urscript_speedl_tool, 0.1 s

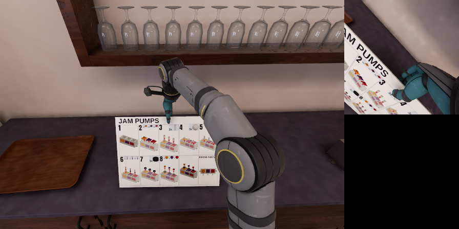R -14 406 474, 1 93 -37, -2 38 93, 16, tips 13 24 104, 18 53 105, 4 52 105. Base. Camera 661, 0 63 78, 100 0 0

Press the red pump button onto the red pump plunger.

speedl(in_tool([0.000, 0.000, 0.000, 0.00, 0.00, 0.00]), a=5)
rq_move(227)
set_thumb([0.001, 0.017, 0.000])
set_index([0.000, -0.022, 0.000])
set_middle([0.000, -0.012, 0.000])
set_base([0.000, 0.000, 0.00])
